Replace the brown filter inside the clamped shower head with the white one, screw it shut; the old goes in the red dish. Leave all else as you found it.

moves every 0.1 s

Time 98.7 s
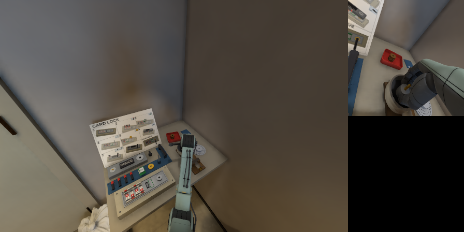C533 R520665400502599512513488598025t519533648i531578649m508577649r487552568e508660293

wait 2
Rt501507498i499496499m500497499
Rt500501500i500499500m500499500
Rt500499500i500501500m500501500
hold
Rt500499500i500501500m500501500
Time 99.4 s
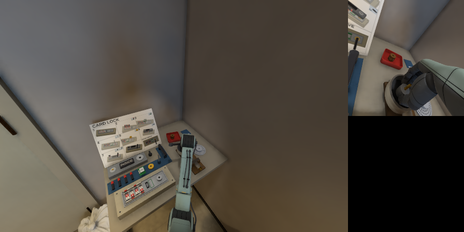C533 R520665400502599512513488598028t519532649i531579650m508578650r487552568e508660293

Rt500499500i500501500m500501500
Rt500496500i500504500m500504500
Rt500494500i500506500m500507500r500498505
Rt500496500r500497508
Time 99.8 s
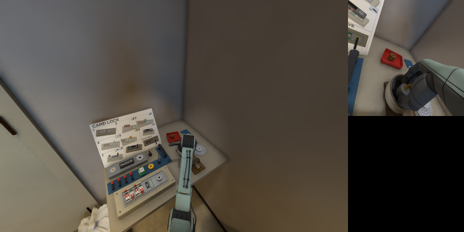C533 R520665400502599512513488598035t519528649i531583650m509582650r487551568e508661292

Rr500497508
Rm500503500r500499506
Rr500500504
R500498500r500500503
